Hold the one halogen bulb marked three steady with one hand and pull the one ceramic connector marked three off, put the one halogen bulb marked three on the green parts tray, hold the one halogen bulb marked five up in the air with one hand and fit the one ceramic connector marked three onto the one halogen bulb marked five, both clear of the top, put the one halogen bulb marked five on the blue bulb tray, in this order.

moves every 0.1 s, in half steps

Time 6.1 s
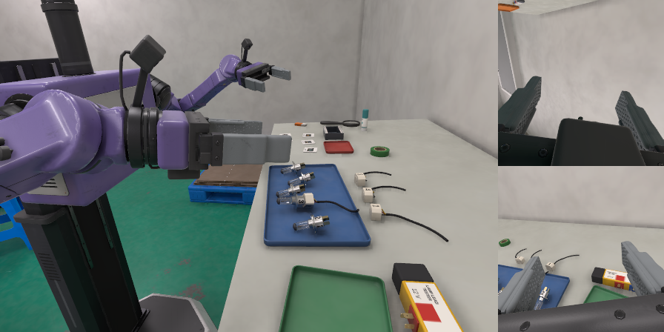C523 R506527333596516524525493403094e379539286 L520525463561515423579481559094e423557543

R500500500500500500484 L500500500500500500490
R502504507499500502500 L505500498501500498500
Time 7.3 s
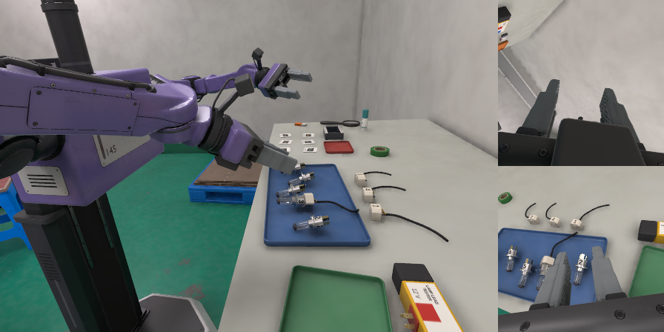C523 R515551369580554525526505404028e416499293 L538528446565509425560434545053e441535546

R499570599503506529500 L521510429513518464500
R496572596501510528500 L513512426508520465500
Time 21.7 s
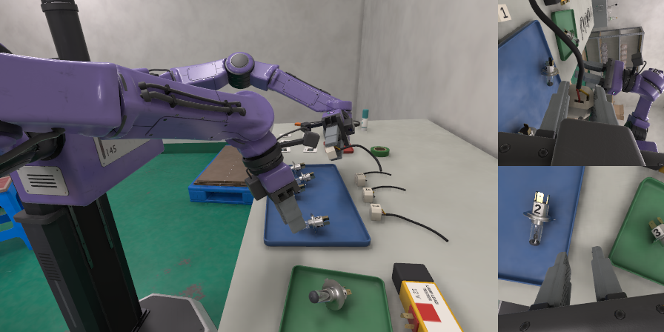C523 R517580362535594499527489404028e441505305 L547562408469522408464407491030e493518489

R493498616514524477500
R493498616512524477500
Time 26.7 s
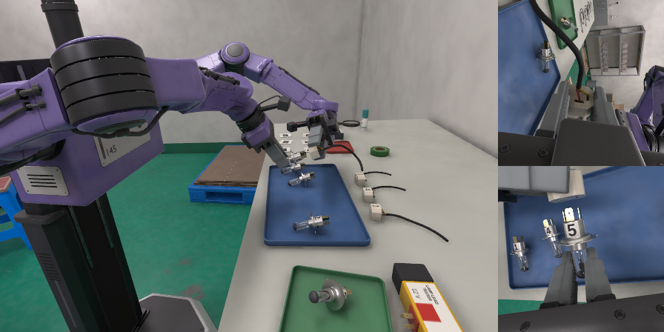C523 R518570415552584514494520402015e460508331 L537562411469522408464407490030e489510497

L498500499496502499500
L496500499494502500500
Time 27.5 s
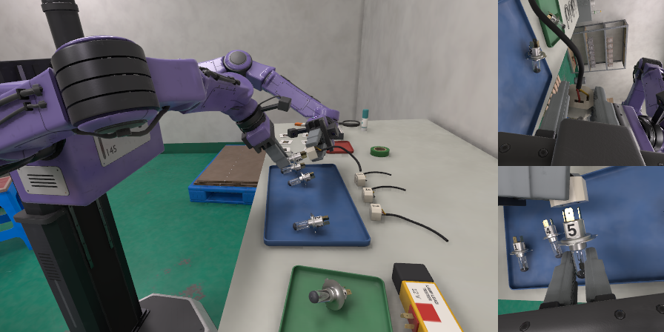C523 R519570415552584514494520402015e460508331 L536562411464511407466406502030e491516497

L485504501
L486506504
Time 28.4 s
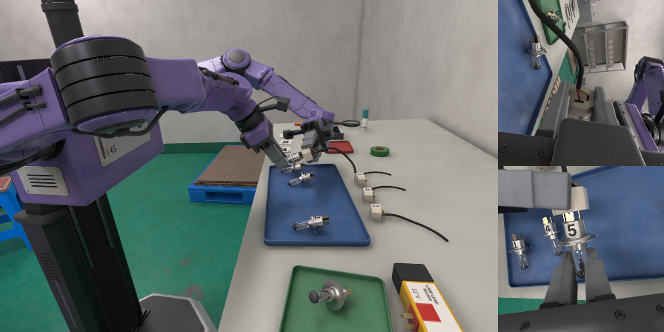C523 R518570415551585514494519402015e460508331 L533563411466511407466406502030e490515499

L487504502491478501500
L482504502496494501500
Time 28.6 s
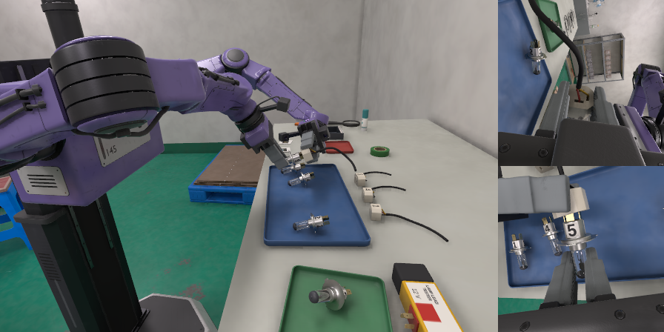C523 R517570415551585514494520402015e460508331 L533564412475507403466406502030e488514503

L481504500506520500500
L483506494513538498500
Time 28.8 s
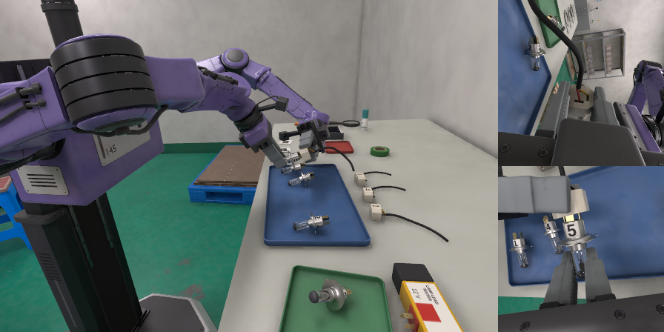C523 R517570416551585514494519402015e460508331 L532563412468510406465406502030e489514502

L486508493515540499500
L487506495506516500500
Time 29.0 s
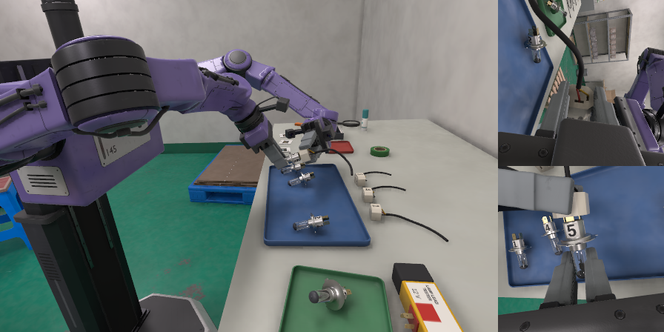C523 R517571415551585514494520402015e460508331 L532564411457514411465406502030e491515497

L489504500496488501500
L490502505487468500500
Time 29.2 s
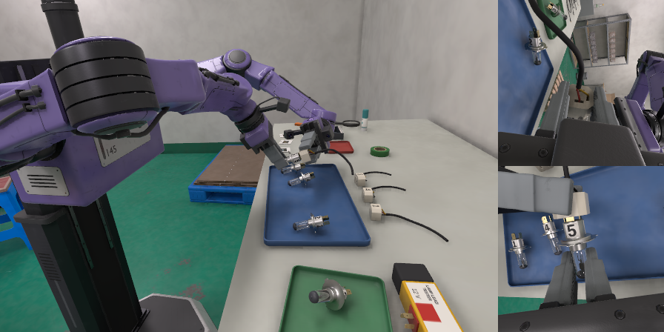C523 R517571415551585514495520402015e460508330 L532564411464511407465406502030e490515498

L490502505487468500500
L489502500496492501500
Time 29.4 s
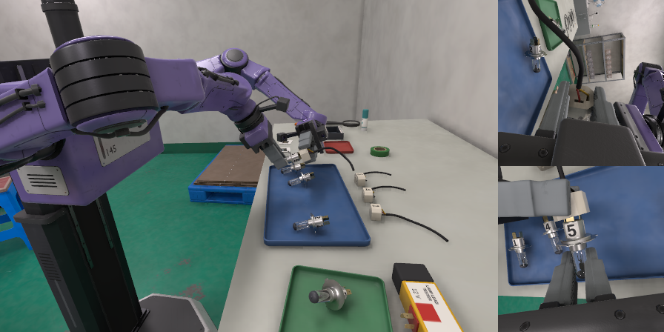C523 R517570416551585514495519402015e460509330 L532564412473508404465406502030e488514504

L487504495506520500500
L486506493513538498500
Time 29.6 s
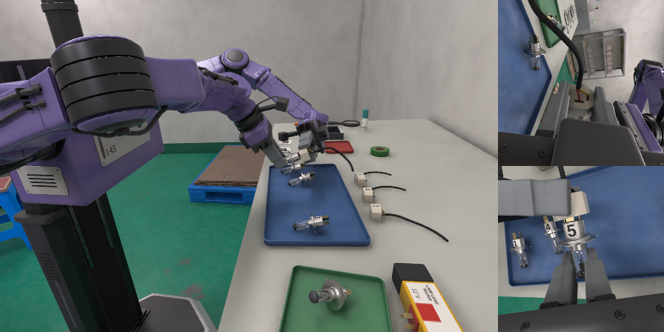C523 R517570416551585514494519402015e460508331 L532564412468510406465406502030e488514503

L485506495515540499500
L486506497506516500500
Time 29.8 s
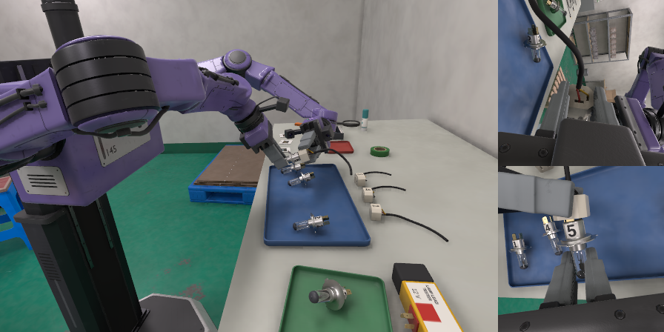C523 R517571416551585514494520402015e460508331 L531564411459513410465406502030e490515498

L489504500496488501500
L490504503487470500500
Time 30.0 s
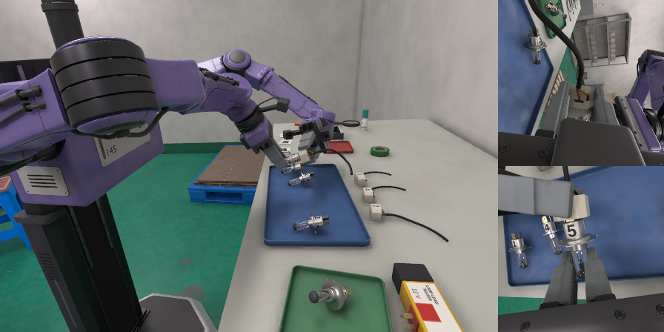C523 R517571415551585514495520402015e460509330 L531564411464511407465406502030e490515499

L490504505487468500500
L489504500497492501500
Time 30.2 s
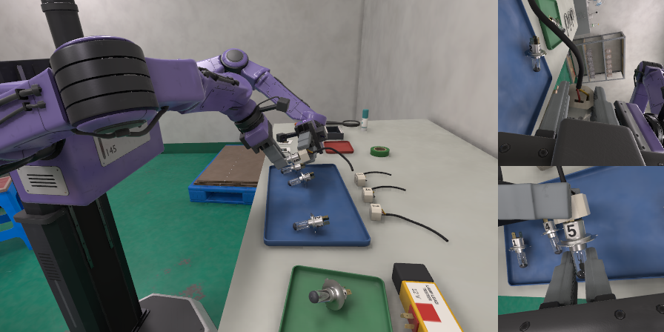C523 R517571416551585514495519402015e460509330 L531564412473508404464407502030e488514505

L488504498506518500500
L487506493511530500500
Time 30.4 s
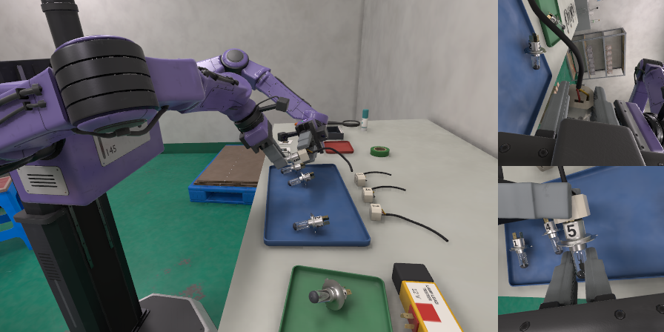C523 R517570416551585514494520402015e460508331 L531564412468510406465407502030e488515504

L487506495511526500500
L488506498504512499500
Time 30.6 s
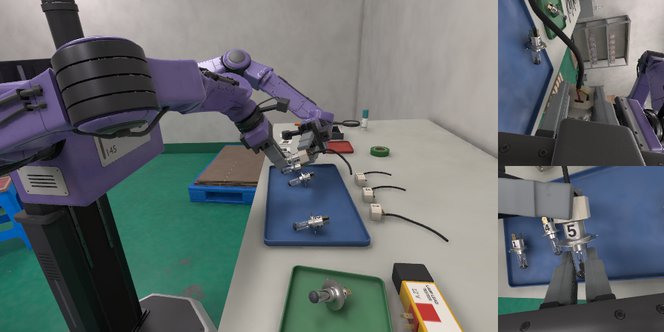C523 R517571415551585514494520402015e460508331 L531564411462512408465407502030e490515500

L487504500500498500500
L489504500498496499500
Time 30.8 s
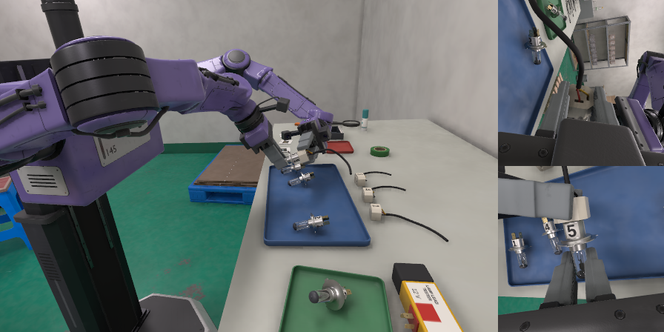C523 R517571415551585514494520402015e460509331 L531564412463512408465407502030e489515500

hold
L490504499
